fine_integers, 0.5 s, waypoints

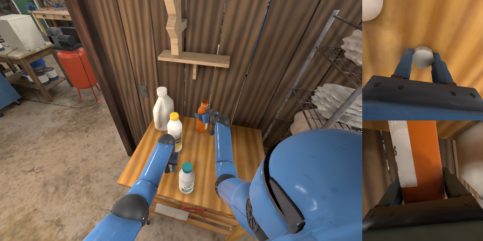R 679 -534 987, 87 -14 -46, 16 99 0, 75. L 512 -207 865, 0 0 -100, 64 77 0, 40. Camera 101 -41 1641, 62 -36 -69, -50 -86 0
67912,-53450,98667,1662,20486,-1020,7530,51199,-20672,86550,-10654,-29541,40,4016

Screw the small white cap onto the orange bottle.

63930,-48532,103358,1242,20568,-788,6549,52029,-22484,98741,-4927,-31059,-13,3044
